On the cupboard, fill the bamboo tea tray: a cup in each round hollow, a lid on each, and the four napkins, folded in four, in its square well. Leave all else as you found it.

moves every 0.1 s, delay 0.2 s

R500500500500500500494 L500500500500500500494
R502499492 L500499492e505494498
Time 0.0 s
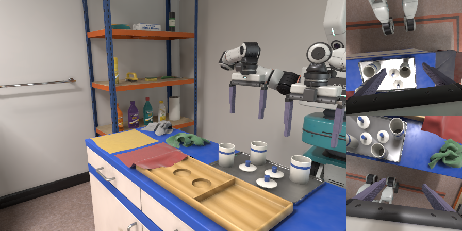C515 R578572506500600500435500576128e574517581 L608576435500600500565500424128e671527398

R506498479499500501487 L500496481499500501487e512488495
R509497470498500502500 L501495472498500502500e515491492
R509496468498500503494 L501495471498500503494
R509497469498500503500 L500495472498500503500
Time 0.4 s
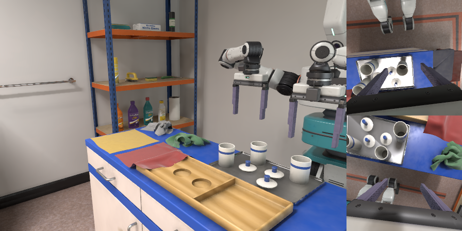C515 R580572501499600499435500576115e574515577 L608575430499600499565500424115e673524397

R509497470497500502493 L500494472498500502493
R509497469497500502500 L500494471498500502500
R509497469498500502494e503486473 L501495471498500502494
R509497469498500502500e504486473 L501495471498500502500
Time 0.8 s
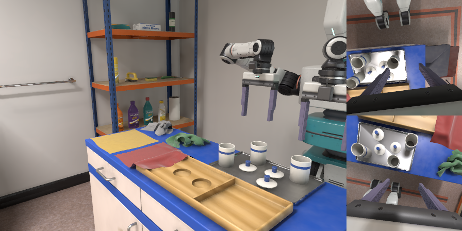C515 R584570487495600496435500576102e573509565 L608573417495600496565500424102e678523394

R509496469497500502494e504489473 L500495472497500502494
R509497470497500502500e504491473 L500495472497500502500
R508497469498500502493e505492473 L500495472498500502493
R508497469498500502500e506493472 L501495471498500503500
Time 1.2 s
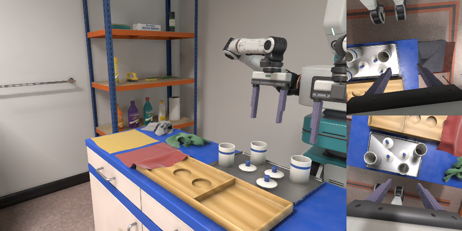C515 R588569473492599493435500576090e574503552 L608570405492599493565500424090e683523391

R509497469497500502494e507494473 L501495472498500502494
R509497469497500502500e508494474 L501495472498499502500
R509497470498500502500 L500495472498499502500
R507498478 L500496479498500502500
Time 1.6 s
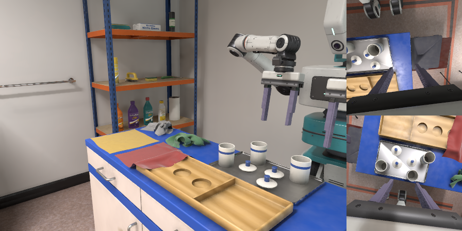C515 R592568460489599490435500576077e577500539 L608568392489599491565500424077e687523389

R503499490499500501500 L500498490
hold
hold
hold
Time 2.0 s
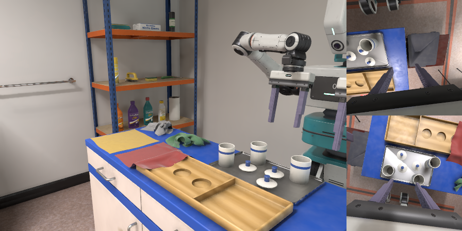C515 R594567452487599489435499576077e579498531 L608567385487598489565500424077e689523388

B500500498
B500500493
B500500487
B500500480
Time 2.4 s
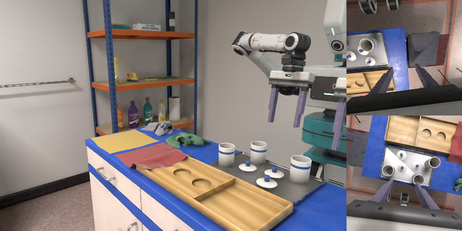C515 R594567452487598489435500576077e579498531 L608567386487598489565500424077e689523388

L500500501 B500500473
R499500501 L499500501 B500500467
B500500461
B500500455
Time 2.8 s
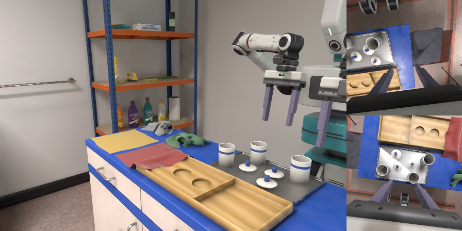C515 R590567459486598490441500580077e581498537 L599567392486598490560500420077e681523388

B500500449
B500500444
L500500501 B500500439
B500500434
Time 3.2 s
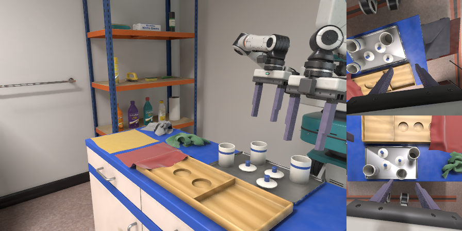C515 R583567474485598492453500588077e585498552 L583567406485598492548500412077e665523391

R500500501 B500500430
B500500427
L499500500 B500500424
B500500422
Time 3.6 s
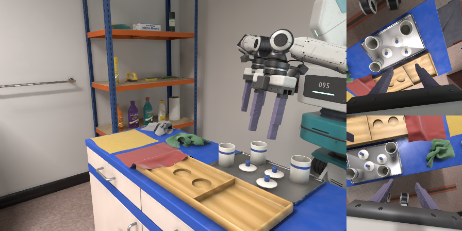C515 R578567497483598495472500596077e596498572 L564567430483598495529500404077e641523398

B500500420
B500500418
B500500417
B500500416
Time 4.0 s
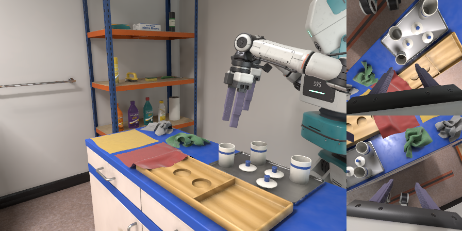C515 R578567524483598499496500600077e613498592 L548567462483598499505500400077e616523412

B500500416
B500500417
B500500419
B500500421
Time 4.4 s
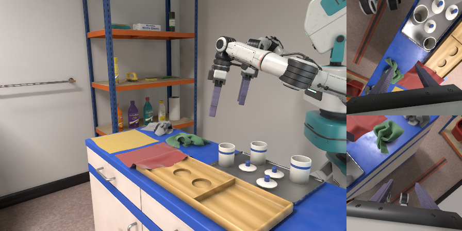C515 R585567551483598504521500598077e636498609 L540567500483599503479500402077e593523434

B500500422
B500500425
B500500429
B500500433
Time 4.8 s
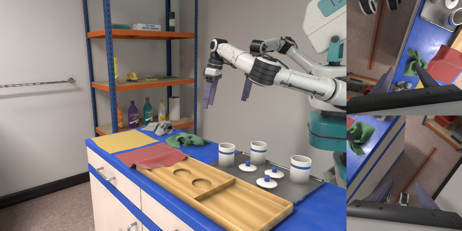C515 R598567575484598508544500590077e662498619 L542567536484598507456500410077e577523460

B500500436
B500500441
B500500446
L500500499 B500500452
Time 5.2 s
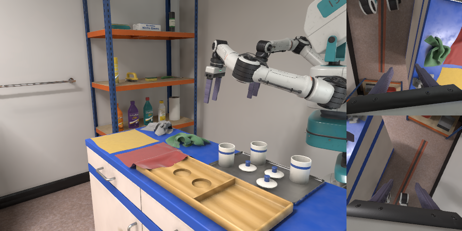C515 R612567592486598511562500579077e685498622 L550567565486598510439500421077e569523484

B500500457
R499500499 B500500463
B500500470
B500500476
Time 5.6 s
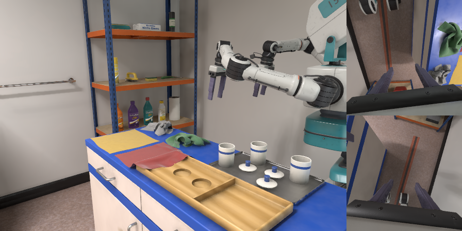C515 R624567601488598512571500570077e702498621 L558567582488598512429500429077e566523502

L499500499 B500500483
B500500489
hold
B504500499
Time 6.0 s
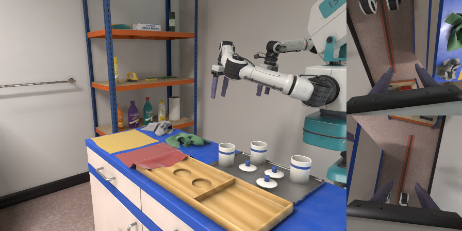C515 R631567606489598513577500564077e710498620 L564567592489598513424500435077e566523511

B512500501
B522500500
B531500500
B539500500
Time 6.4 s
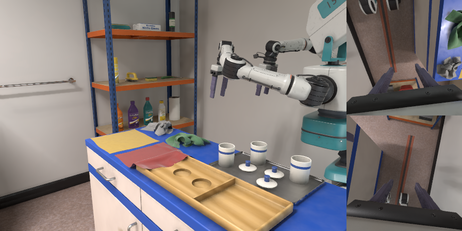C515 R629567609489598514577500564077e709498621 L562567595489598514423500436077e565523514

R499500500 B545500500
B552500500
B557500500
B562500500
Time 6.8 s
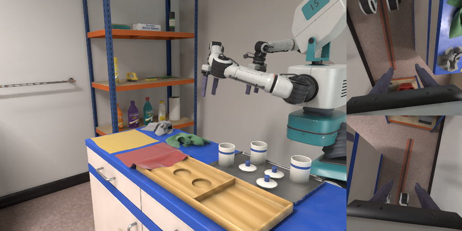C515 R619567620489598514577500564077e699498633 L552567607489598514423500436077e554523526

B565500500
B567500500
B569500500
B569500500
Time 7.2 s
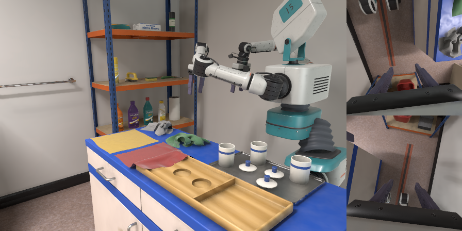C515 R600567644489598514577500564077e681498654 L533567630489598513423500436077e537523547

B567500500
L500500499 B565500500
B562500500
B557500500
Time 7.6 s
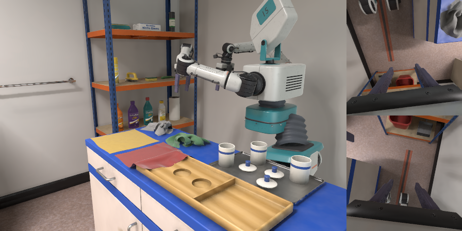C515 R580567667489598513577500564077e662498677 L513567653489598513423500436077e518523570

B552500500
B545500500
B538500500
B530500500
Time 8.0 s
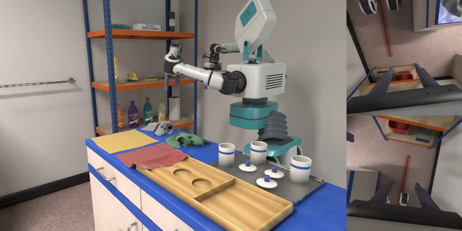C515 R565567686489599513577500564077e645498697 L498567672489598513423500436077e501523589

B522500500
B513500500
hold
B501500504
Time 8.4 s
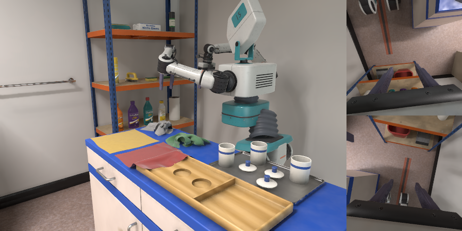C515 R557567695489599513577500564077e636498707 L490567681489598513423500436077e492523600

B501500510
B503500517
B505500524
B506500531
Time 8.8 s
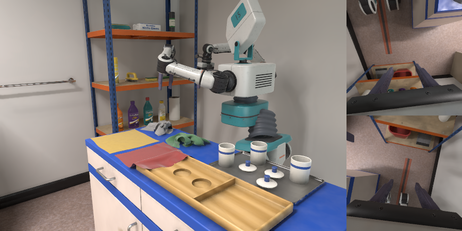C515 R554567694489598513576500565077e634498709 L488567679488598513425500434077e491523600

R499500500500499500500 B506500538
L500500499 B507500544
B508500550
B509501555
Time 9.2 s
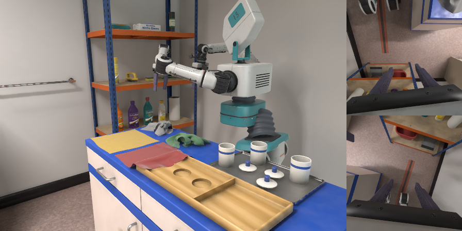C515 R543567690487598512568500573077e622498712 L479567668487598512432500427077e490523590

L499500500 B510501560
L499500499 B510501564
B511500569
R500500499 B511500573
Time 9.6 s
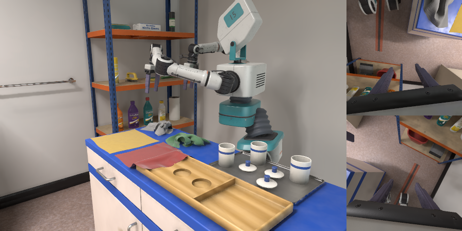C515 R526567679486598510554500584077e601498715 L466567646485598510446500416077e491523572

B512501576
B513501578
B513501580
L500500500 B513501582
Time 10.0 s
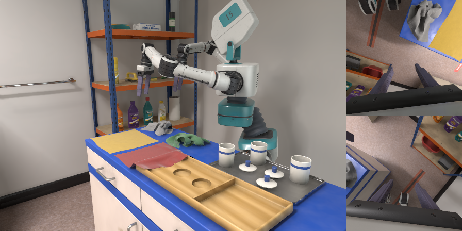C515 R507567661484598506534500594077e572498712 L456567615483598506466500406077e496523549

B513501583
B513501583
B513501583
B513501582
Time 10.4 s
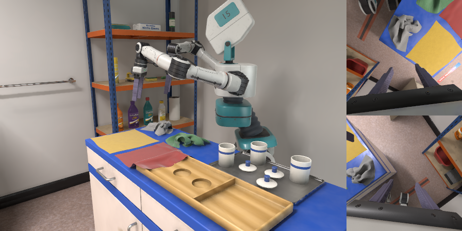C515 R491567636483599502509500600077e541498702 L452567579483598502490500400077e508523525

B513501581
B513501579
B512501576
B512501573
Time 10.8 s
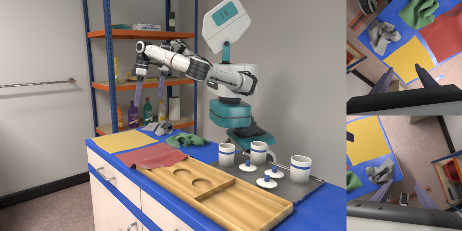C515 R481567608483599498484500599077e514498685 L459567543483598497516500401077e526523505

B511501569
B510501565
B510500561
B509500556
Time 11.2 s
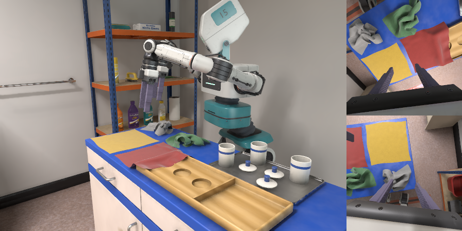C515 R479567582484599494463500593077e493498664 L471567514484598494537500407077e546523491

B508500550
L500500501 B507501544
B506500539
B505500532
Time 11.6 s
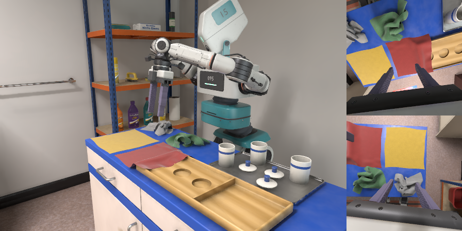C515 R481567563485598491448500585077e481498645 L485567494485598491552500414077e563523484

R499500501 B504500525
B503500519
L499500500 B502500512
R500500501 L499500501 B501500505
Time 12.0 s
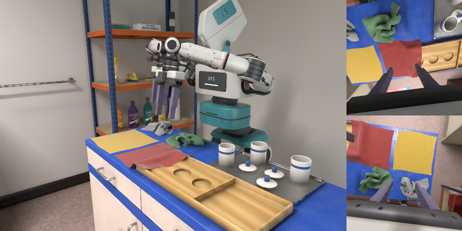C515 R484567552486598490440500580077e476498633 L493567485486598490559500419077e573523481

L499500501 B502500501
B504500500
B506500500
B506500500
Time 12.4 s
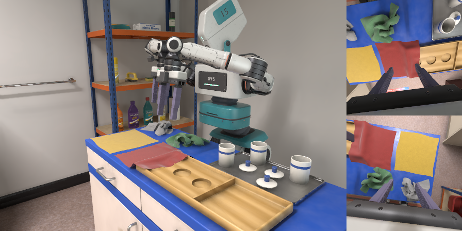C515 R484567551486598490439500579077e474498630 L494567483486598489561500420077e575523481

hold
hold
hold
hold
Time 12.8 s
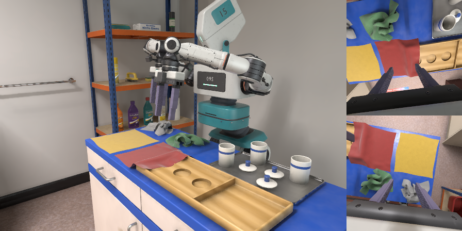C515 R482567549486598490439500579077e473498629 L492567482486598489561500420077e573523480

hold
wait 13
R509504481500500500495 L492504497500500500495
R519509462499500501491 L483509494499500501491
R522512455 L480513492
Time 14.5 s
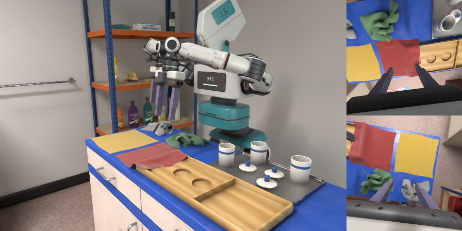C515 R482567549486598490439500579077e473498629 L493567482486598489561500420077e573523480

R521511457499500501496e519502457 L481511493499500501487
R520511459498501501500 L482510494499501502500
R518512461498500502495 L484512493499501502495
R517513463 L484513494499500502500
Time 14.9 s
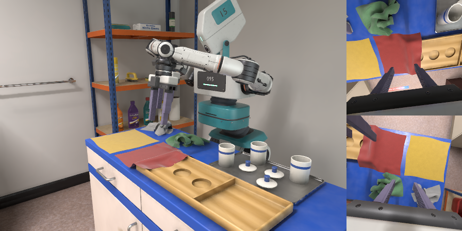C515 R491571532485598489439499579064e479499611 L485571479485598489561500420064e567525483

R516512466498500501496 L484512495499500501496
R514512469 L485512495499500501500
R512513472498500501496 L487513494498500502496
R510514474498500502500 L488514494
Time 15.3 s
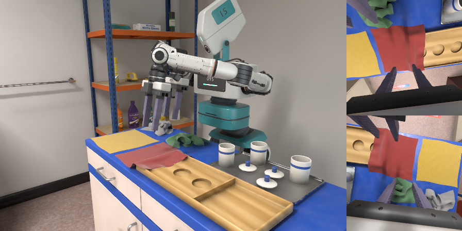C515 R498577516483598488440499580055e487504595 L478577477483598488560500420055e562527485

R509514477499501502495 L489513495499500501495
R506513481499501501500 L490514496499500501500
R504513485498500501500 L491513496499500502500
R502508491e497516494 L494508498
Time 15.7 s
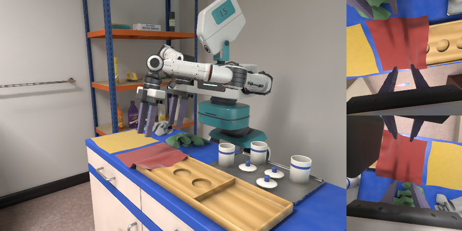C515 R503582505481597486440499580046e495510585 L473582475482597486560500420046e559530487

Re489521497
Re488522498 L500500500
Re490522497
R500500500500500500496e492523497 L500500499500500500496
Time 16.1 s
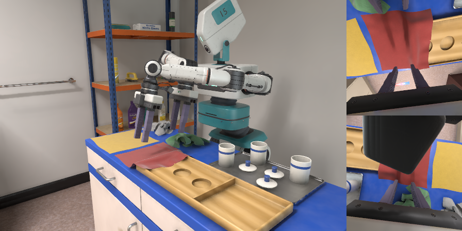C515 R504586500480597485440500580046e495517581 L470586473480597485560500420046e557532488

R499505498e496518497 L498504499
R498511495500500501500e501512496 L496511498
R498514493 L495515496499500501500
R498515494 L495515496
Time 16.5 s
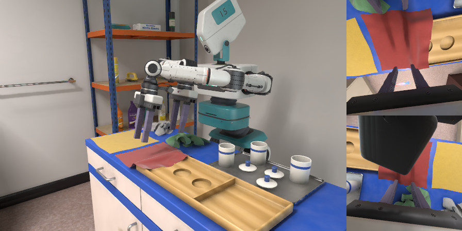C515 R504587500480597485440500580044e491526580 L470587473480597485560500420046e557533488

R496516496 L495516496
R496517497499500500500 L495516497
R497517497 L496517497
R497517498 L497517498
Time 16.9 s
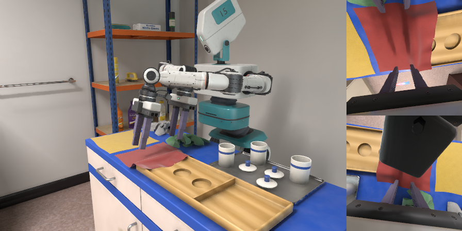C515 R503593497479597485440499580042e492530578 L467594471479597484560500420042e556536489

R496517498 L497517498
R497518499 L498518499
R498513499 L499513499
hold
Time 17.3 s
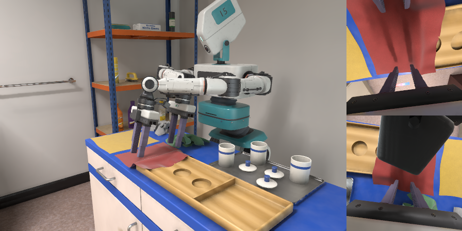C515 R501601496479597484440500580042e492534578 L466601470479597484560500420042e554540489

hold
L500500500
R500503500 L499503499
R499506499 L499505499
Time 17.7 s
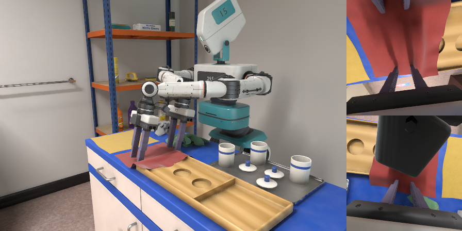C515 R501604496479597484440500580042e491536578 L466604470479597484560500420042e554541489

R498508499 L499504500
R498507499 L499503500
R499505499
R499505499
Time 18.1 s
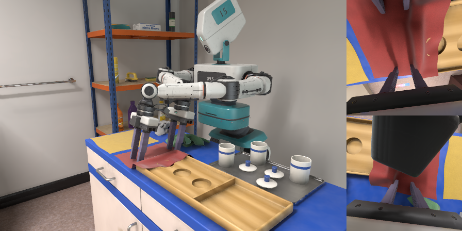C515 R500607496479597484440500580042e492537578 L465606470479597484560500420042e554542490

L499502500
hold
R500504500 L500502499
L500502499
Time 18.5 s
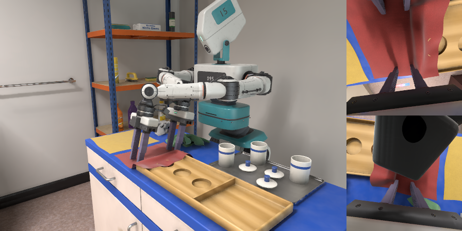C515 R500607495479597484440500580042e492537578 L465607470479597484560500420042e554542490

hold
L499502499
hold
hold
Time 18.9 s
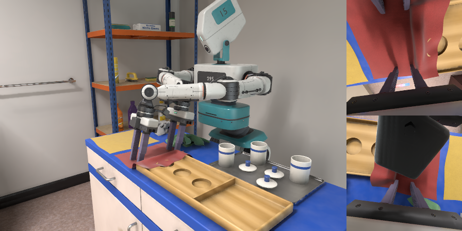C515 R500607495479597484440500580042e492537578 L465607470479596484560500420042e554543490

R500504500500500500494 L500502500500500500494
hold
R500504500501500500494 L500503500
hold
L500504499
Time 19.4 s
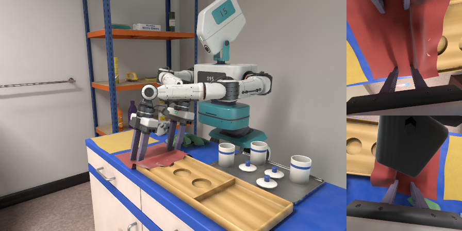C515 R500607495479596484440500580042e492537578 L465607470479596484560500420042e554543490

hold
R500505500500500500495 L500503500500500499495
hold
L500504499
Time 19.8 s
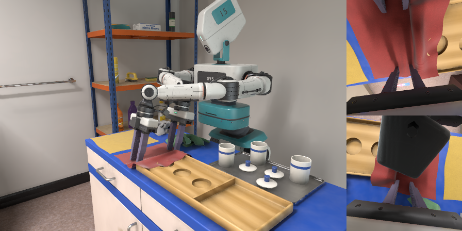C515 R500607495479597484440500580036e492537577 L465607470479596484560500420036e554543490

L500504499
R500504500501500500495 L500504500501500500495
hold
R500505500500500499494 L500504499500500500495
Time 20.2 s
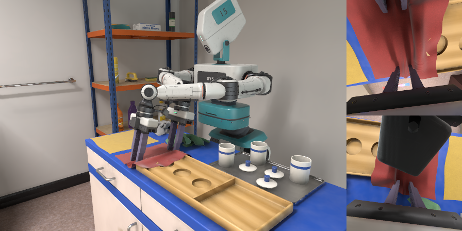C515 R500607495479596484440500580031e492537578 L465607470479596484560500420031e553543490

hold
R500504501501500500495 L500504500500500499495
hold
R500505500500500500495 L500503500500500500495
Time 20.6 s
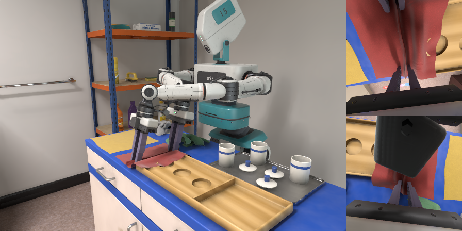C515 R500607495479597484441501580020e492537578 L465607470479596484560500420021e553543490

hold
R500505500501500500495 L500504499500500500494
R500505500501500500495 L500504499500500499494
R500504501
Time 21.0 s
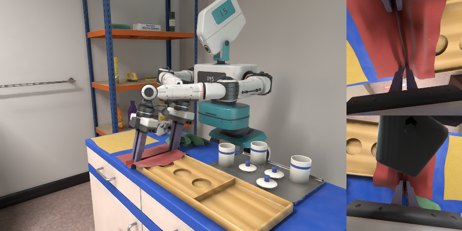C515 R500607495479596484441500580011e492537578 L465607470479596484560500420011e553543490

R500505501500500500495 L500503500
hold
hold
hold
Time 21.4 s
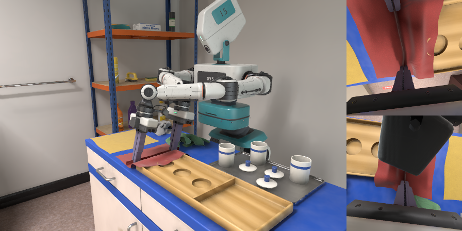C515 R500607495479596484441500581003e492537578 L465607470479597484560500420002e553543491

R500504501
hold
hold
R500505500
hold
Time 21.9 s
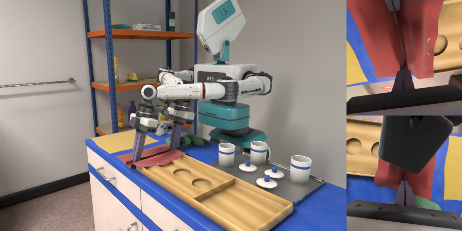C515 R500607495479596484441500580002e492537578 L465607470479597484560499420002e553543491

hold
R500504500 L500504500501500500500
hold
L500503500
hold
